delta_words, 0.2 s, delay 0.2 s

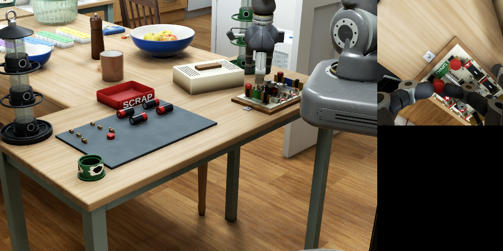R 215 552 1538, 0 100 4, 9 -4 99, 14, tips 0 -22 157, 30 94 176, 0 15 160, -30 94 176. Base. Camera 1403, 0 42 91, 100 -1 0

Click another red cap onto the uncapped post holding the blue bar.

R right 90 away 62 cw 27 close 14t500508496i500500500m500487493r500500500 B500500500
